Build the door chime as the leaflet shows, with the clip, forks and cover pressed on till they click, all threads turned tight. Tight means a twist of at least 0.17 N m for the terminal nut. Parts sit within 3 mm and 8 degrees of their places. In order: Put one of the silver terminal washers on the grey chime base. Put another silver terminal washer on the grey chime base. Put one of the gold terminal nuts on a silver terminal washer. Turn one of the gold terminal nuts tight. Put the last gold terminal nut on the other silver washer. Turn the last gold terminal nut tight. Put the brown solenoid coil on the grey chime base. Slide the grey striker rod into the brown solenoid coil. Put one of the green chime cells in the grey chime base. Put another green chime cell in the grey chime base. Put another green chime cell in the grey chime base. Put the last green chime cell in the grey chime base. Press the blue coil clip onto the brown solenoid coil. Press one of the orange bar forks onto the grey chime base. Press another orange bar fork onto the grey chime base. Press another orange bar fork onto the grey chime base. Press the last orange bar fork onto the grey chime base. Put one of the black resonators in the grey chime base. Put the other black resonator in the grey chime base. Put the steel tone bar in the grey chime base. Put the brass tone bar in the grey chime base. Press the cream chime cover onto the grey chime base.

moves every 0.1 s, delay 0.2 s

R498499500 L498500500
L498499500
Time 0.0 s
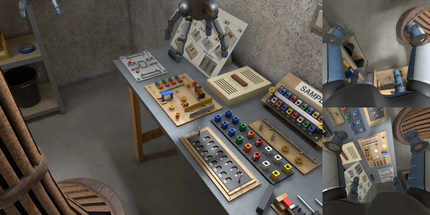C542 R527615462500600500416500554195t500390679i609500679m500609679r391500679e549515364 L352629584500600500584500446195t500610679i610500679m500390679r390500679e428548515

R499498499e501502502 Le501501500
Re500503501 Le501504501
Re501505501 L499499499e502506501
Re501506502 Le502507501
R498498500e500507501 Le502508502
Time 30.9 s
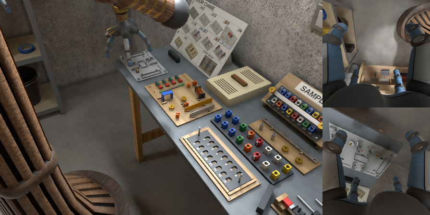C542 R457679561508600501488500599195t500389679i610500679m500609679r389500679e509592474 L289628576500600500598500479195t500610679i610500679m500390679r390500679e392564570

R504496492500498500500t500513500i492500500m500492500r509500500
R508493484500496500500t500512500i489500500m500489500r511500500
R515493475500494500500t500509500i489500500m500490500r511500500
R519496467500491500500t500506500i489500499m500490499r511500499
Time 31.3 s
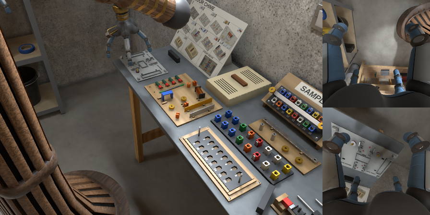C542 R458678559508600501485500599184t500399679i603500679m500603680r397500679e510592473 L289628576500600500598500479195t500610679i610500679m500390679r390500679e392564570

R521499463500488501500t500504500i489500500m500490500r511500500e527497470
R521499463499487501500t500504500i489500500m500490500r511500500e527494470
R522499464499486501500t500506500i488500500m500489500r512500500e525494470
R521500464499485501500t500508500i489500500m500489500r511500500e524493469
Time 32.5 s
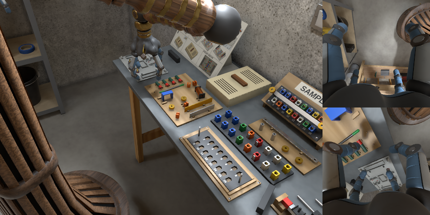C542 R484677513503600504428500569114t500429679i560500679m500562679r441500679e540583430 L289628576500600500598500479195t500610679i610500679m500390679r390500679e392564570

R521499464498484500500t500512500i487500500m500487500r512500500
R521499464498484500500t500512500i487500500m500487500r513500500
R520500464498484501500t500513500i487500500m500487500r513500500
R520500464499485501500t500513500i487500500m500487500r513500500
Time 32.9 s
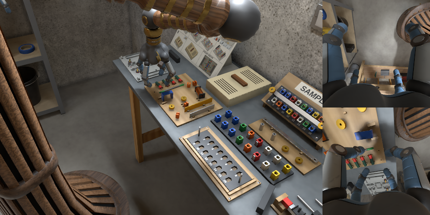C542 R493677497502600503413500549083t500444679i544500679m500546679r455500679e547574416 L290627576500600500598500479195t500610679i610500679m500390679r390500679e392564570

R521500464499486500500t500513500i487500500m500486500r513500500
R521500464499487500500t500513499i493500499m500492499r506500499
R521501465499488500500t500513499i494500499m500493499r506500499e505475476
R519503466499489500500t500509500i498500499m500498499r502500499
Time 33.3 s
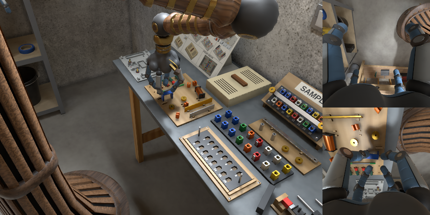C542 R503677479500600502403500525047t500463679i528500679m500529679r472500679e551561397 L290627576500600500598500479195t500610679i610500679m500390679r390500679e392564570

R514507475499493500500t500501499i493500498m500493498r507500498
R508510485499496500500t500501500i499500500m500498500r501500500
R503507493m500499500
R500502497t500506498i495500497m500495497r505500497
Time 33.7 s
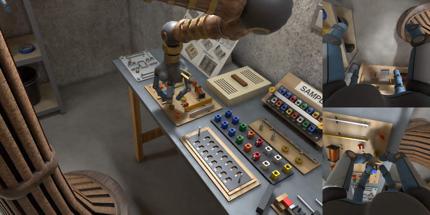C542 R509680468500600501401500513034t500470678i523500678m500524678r476500678e552555389 L290627576500600500598500479195t500610679i610500679m500390679r390500679e392564570

Rt500501501i501500501m500501501r499500501
Rt500500501i499500500m500499500r501500500
R499499500t500503499i494500498m500494498r506500498
Rt500501499i501500500m500501500r499500500
R499500500t500501501i504500502m500504502r496500502
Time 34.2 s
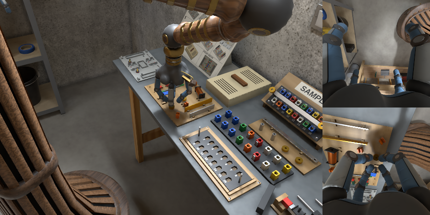C542 R510681468500600500401500513031t500473679i523500678m500524678r477500678e552555389 L290627576500600500598500479195t500610679i610500679m500390679r390500679e392564570

R498500501t500500501m500505502r495500502
Ri503500501
hold
hold
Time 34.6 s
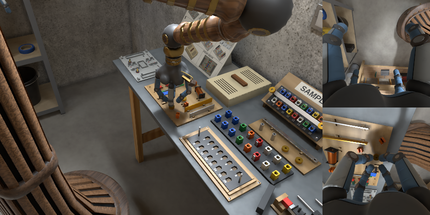C542 R509681468500600500401500513030t500475679i524500679m500524679r476500679e552556390 L290627576500600500598500479195t500610679i610500679m500390679r390500679e392564570

R500505499
R500511499500499500500
R499515499
R500516499
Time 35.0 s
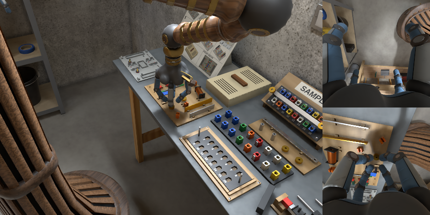C542 R509682468500600500401500513031t500475679i525500679m500525679r475500679e552556390 L290627576500600500598500479195t500610679i610500679m500390679r390500679e392564570

R500513499
R500508499
R499503499
hold
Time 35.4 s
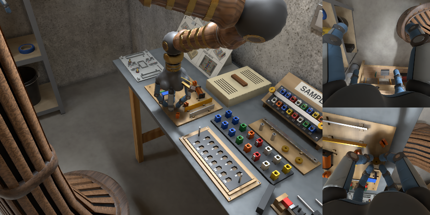C542 R510689468500600500401500512031t500475679i525500679m500525679r475500679e551561391 L290627576500600500598500479195t500610679i610500679m500390679r390500679e392564570

R499499499
Rt500502500i497500500m500498500r502500500
Rt500504500i495500500m500495500r504500500
Rt500504500i495500500r505500500
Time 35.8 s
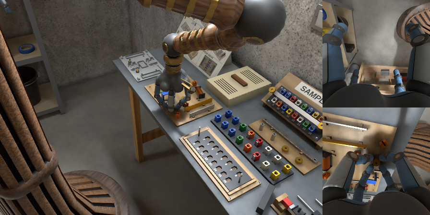C542 R510689468500600500401500512030t500475679i525500679m500525679r475500679e551562391 L290627576500600500598500479195t500610679i610500679m500390679r390500679e392564570

Rt500504500i495500500m500495500r505500500
Rt500504500i495500500m500495500r505500500
Rt500501500i498500499m500498499r502500499
Rt500503498i494500496m500494496r506500496
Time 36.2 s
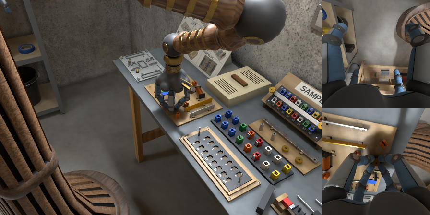C542 R510689468500600500401500512022t500479679i520500680m500521679r479500679e551561391 L290627576500600500598500479195t500610679i610500679m500390679r390500679e392564570

Rt500506496i490500494m500491494r509500494
Ri491500495
R499497499t500505497m499493496r508500496
R499494499
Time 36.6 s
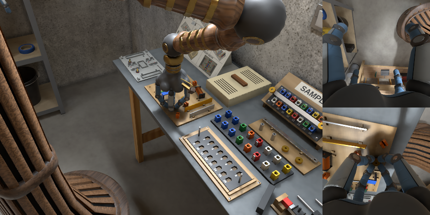C542 R510689468500600500401500512019t500480678i519500679m500519678r481500678e551562391 L290627576500600500598500479195t500610679i610500679m500390679r390500679e392564570

R499488500
R500485500
R500490499
hold
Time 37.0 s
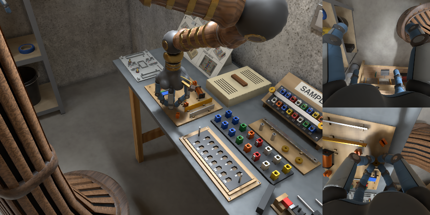C542 R510685468500600500401500512019t500480678i519500678m500519678r481500678e551558390 L290627576500600500598500479195t500610679i610500679m500390679r390500679e392564570

R499499499
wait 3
Ri491501496m499493497r507499497
R499500499
hold
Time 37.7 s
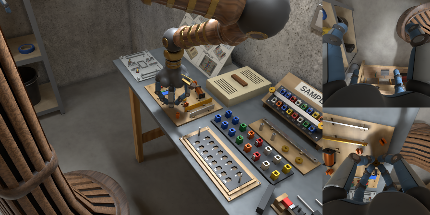C542 R510684468500600500401500512019t500480678i519500678m500519678r481500678e551558390 L290627576500600500598500479195t500610679i610500679m500390679r390500679e392564570

hold
hold
R498487502500498500500
R494476507500495500500
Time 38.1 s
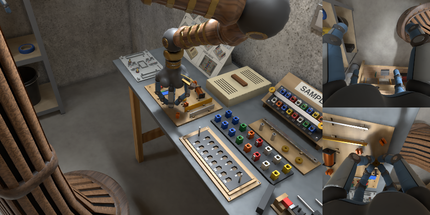C542 R509685468500600500401500512019t500480678i519500679m500519678r480500678e551558390 L290627576500600500598500479195t500610679i610500679m500390679r390500679e392564570

R484477524500488500500
R474484541500480500500
R469492550499474500500
R467497552500471500500
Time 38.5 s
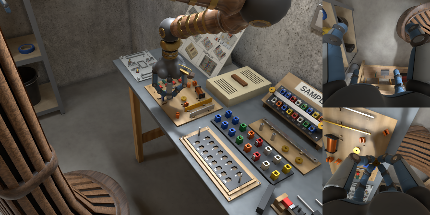C542 R503676478500600501400500493019t500480678i519500679m500519678r480500678e553553403 L290627575500600500598500479195t500610679i610500679m500390679r390500679e392564570

R467499553501469500500
R467499551500467500500
R467498551500466500500
R467498551501467500500e475496565
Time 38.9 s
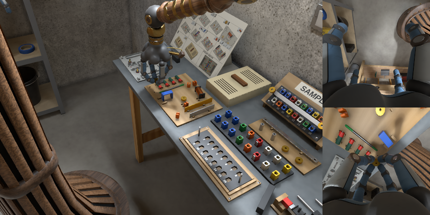C542 R491676499500600500411499454019t500480678i519500679m500519678r480500678e551553427 L290628576500600500598500479195t500610679i610500679m500390679r390500679e392564570

R467499551501468500500e472495561
R468501551501470500500e470501554
R470506547501474500500e469507547
R474513541501478501500e470511539
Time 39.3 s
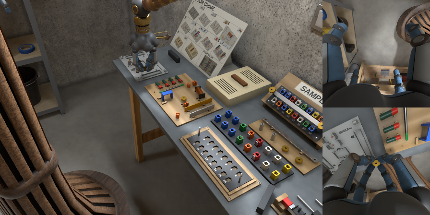C542 R477675523500600499445499417019t500480678i519500679m500519678r480500678e541550456 L289628576500600500598500479195t500610679i610500679m500390679r390500679e392564570

R485518525501486501500
R495519508501493500500
R500512499
hold
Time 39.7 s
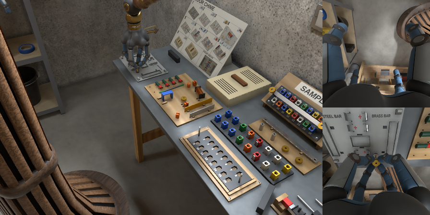C542 R468682538500600499470499405019t500480678i519500679m500519678r480500678e529554473 L289628576500600500598500479195t500610679i610500679m500390679r390500679e392564570

R501499498501500500500
R500500498501500500500
Rm501493497r509500496
R501500499
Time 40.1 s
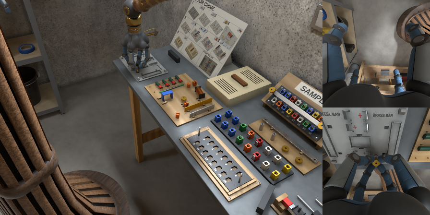C542 R468684538500600500472500404019t500480678i519500679m500519678r480500678e528556474 L289627576500600500598500479195t500610679i610500679m500390679r390500679e392564570

R501501499
R501504499
R501508499
R500509499
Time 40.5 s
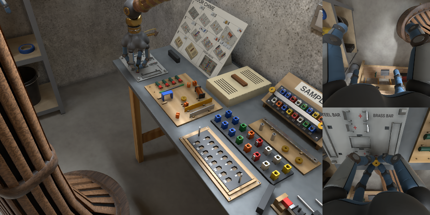C542 R468685538500600500471500404019t500481678i519500679m500520679r481500678e528557474 L289628576500600500598500479195t500610679i610500679m500390679r390500679e392564570

R500506499
hold
Rm499492496r508499496
hold
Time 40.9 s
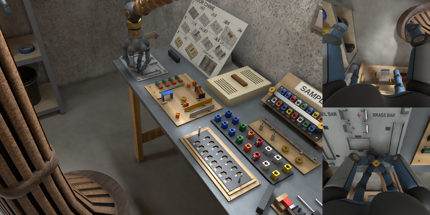C542 R468688538500600500471500404019t500481678i519500679m500520679r481500678e527560474 L289628576500600500598500479195t500610679i610500679m500390679r390500679e392564570

hold
hold
hold
R501499499
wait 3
Rt500502499i495500498m500496498r504499498
Rt500501500i499500500m500499500r501500500
Rt500499500i501500500m500501500r499500500
Rt500498500i502500500m500502500r499500500
Rr499500499
hold
R500498498i502500500m500501500r498500500
R500495498
R500494499500489500500t500499500i502500500m500502500
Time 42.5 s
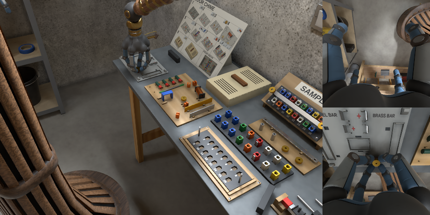C542 R469688538500600500471500404024t500478678i521500679m500522679r478501678e527559474 L289628576500600500598500479195t500610679i610500679m500390679r390500679e392564570

R500496499500471500500t500498500i502500500e497489507
R500498499500469500500t500504501i495500500m500495500r505499500e496490508
R500500499500484500500t500504501m500495500
Rt500504501m500495500
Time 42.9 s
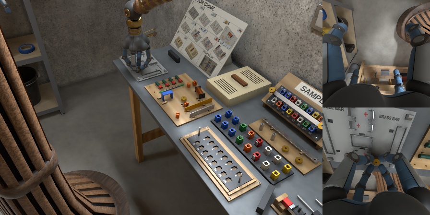C542 R469686538500600500492500400027t500477678i523500679m500524679r477501679e527556475 L289628576500600500598500479195t500610679i610500679m500390679r390500679e392564570

Rt500503497i493500496m500493496r507500496
R501500498500511500500t500504497i493500496m500492496r507500496
R500501498500531500500m500493496
R500502499501545500500r505500498e502515493
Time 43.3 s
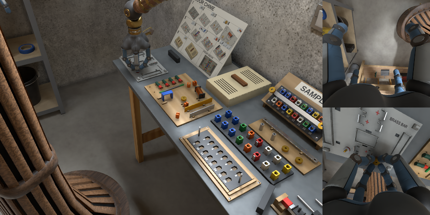C542 R469686538500600500506500400018t500482679i518500679m500520679r481500679e526555476 L289628576500600500598500479195t500610679i610500679m500390679r390500679e392564570

R500503499501549500500t500502499i496501498m499496498r505500498
R500504499500550500500i495501497m498495497r506499497e501518492
R500504499500550500500t500502499i494501497m498494497r507499497e500519492
R500504499500549500500t500502499i493501496m498492496r508499496e500520491
